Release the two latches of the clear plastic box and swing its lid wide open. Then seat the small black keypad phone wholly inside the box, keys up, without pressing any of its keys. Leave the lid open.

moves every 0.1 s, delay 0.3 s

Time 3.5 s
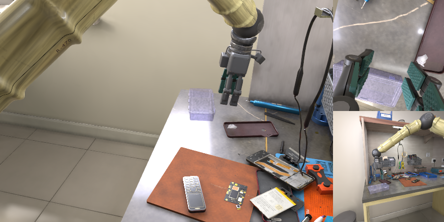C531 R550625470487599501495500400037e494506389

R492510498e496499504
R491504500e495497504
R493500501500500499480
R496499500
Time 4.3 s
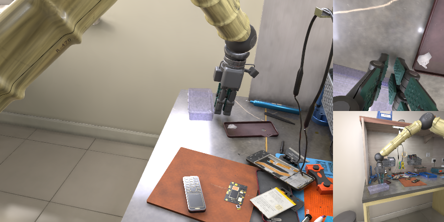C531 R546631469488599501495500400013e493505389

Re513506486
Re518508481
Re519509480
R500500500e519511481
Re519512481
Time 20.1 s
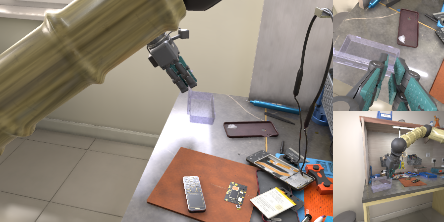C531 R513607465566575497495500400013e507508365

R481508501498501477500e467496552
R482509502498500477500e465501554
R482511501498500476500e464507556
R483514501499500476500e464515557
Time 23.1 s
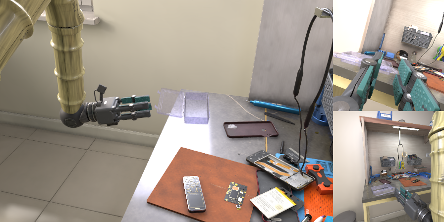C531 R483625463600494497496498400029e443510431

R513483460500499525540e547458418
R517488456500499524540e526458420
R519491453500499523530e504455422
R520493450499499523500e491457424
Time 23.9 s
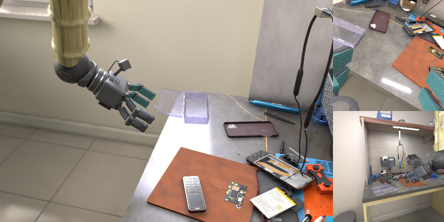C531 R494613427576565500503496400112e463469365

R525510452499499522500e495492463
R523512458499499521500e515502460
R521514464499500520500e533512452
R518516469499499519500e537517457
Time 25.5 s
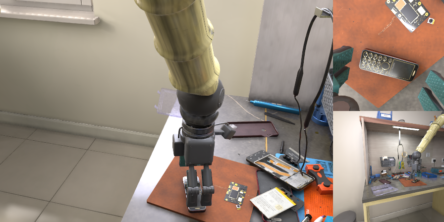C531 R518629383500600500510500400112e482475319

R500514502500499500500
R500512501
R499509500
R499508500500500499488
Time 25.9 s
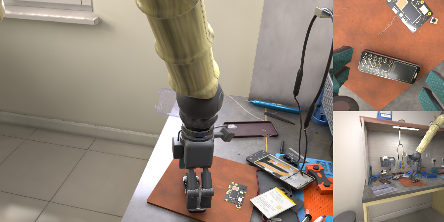C531 R518632384500600500510500401112e485477323

hold
R500501500
hold
R500498500
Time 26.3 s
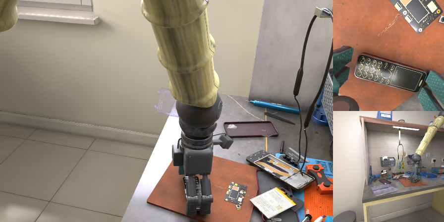C531 R518637384500600500511500401103e486478326

R500491500
R499482501
R499472507
R501466518500501500500
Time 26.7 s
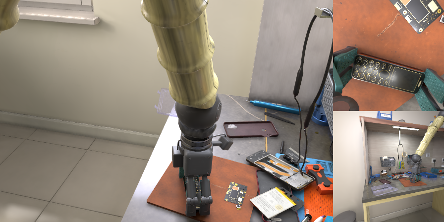C531 R518636384500600500511500401103e485477325

R503475536500502501500
R505489551500503501500
R506498559500503500500
R505499561500503500500
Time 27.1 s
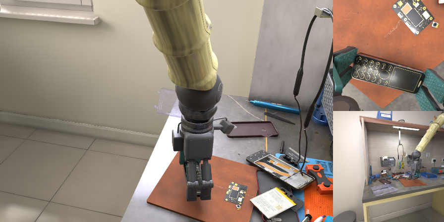C531 R518624389501600500510500400103e481475323

R504498561501504500500
R505499561501504500500
R506500561501503500500e504512546
R506500561501503500500
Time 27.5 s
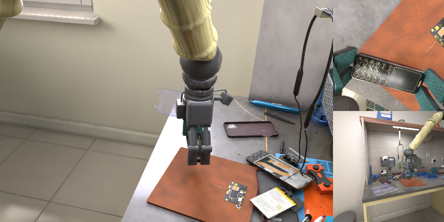C531 R520622414500600499505499400103e485478343

R505499561501503499500
R505500560501503499500
R505502557501503500500
R505504554501503500500
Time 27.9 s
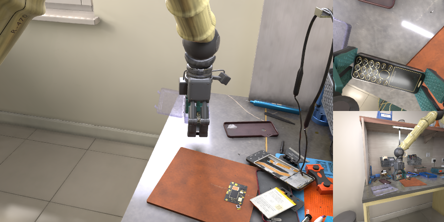C531 R523622444500600499499499400103e486484363

R505507547
R504509540501501499500
R503508529
R502506519501501500500
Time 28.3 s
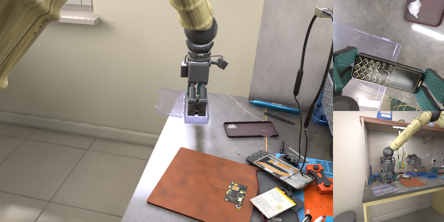C531 R525624467500600499495499400103e487493381

R501503509
hold
hold
hold
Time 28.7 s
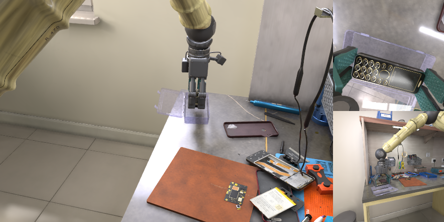C531 R526627477500600499494499400103e487498388

hold
R500506499
R500513498
R500518499
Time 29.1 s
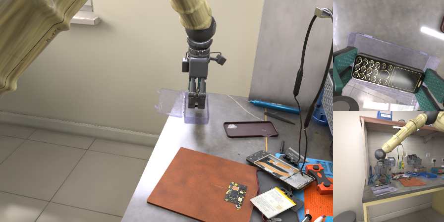C531 R526627477500600500494500400103e487498388

R500518500
R499514500
R499510500
R499507500
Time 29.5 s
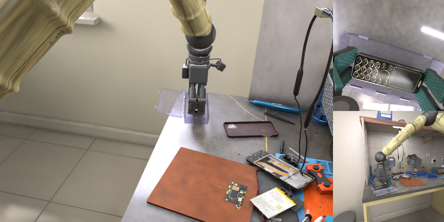C531 R526635476500600500494500400103e489501390

R500506500500501500510
R500503500500501500505
hold
hold
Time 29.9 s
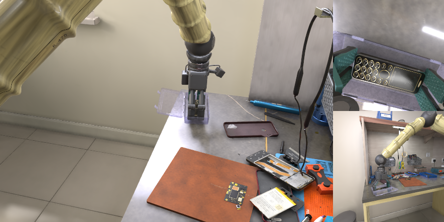C531 R526638476500600500493500400109e489503391

R499498500
R500493500
R500487500
R499482500
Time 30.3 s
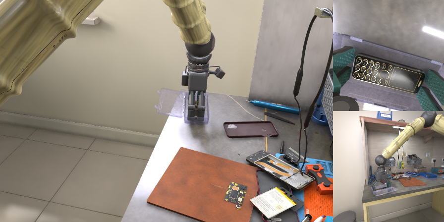C531 R526637476500600500493500400108e489503391

R499478500
R500472500
R500466500500500500503
R499462500
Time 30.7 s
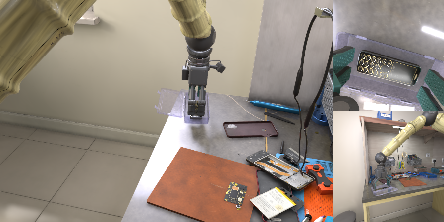C531 R526629476500600500493500400108e488500389

R499464500e490484490
R500472500
R500482500
R500492500
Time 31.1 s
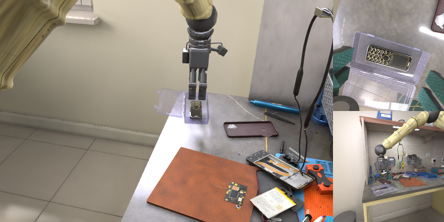C531 R526615476500600500493500400111e485493384

hold
hold
hold
hold
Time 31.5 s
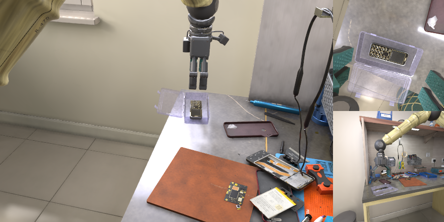C531 R526611476500600500493500400111e483491382

hold
hold
hold
hold
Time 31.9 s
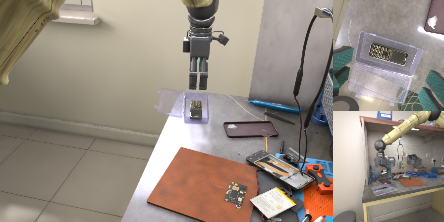C531 R526611476500600500493500400111e483491382

hold
hold
hold
hold
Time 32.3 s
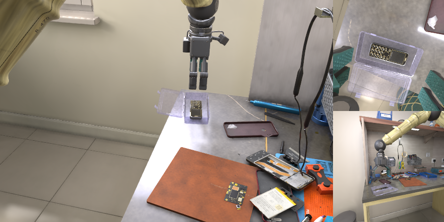C531 R526611476500600500493500400111e483491382

done
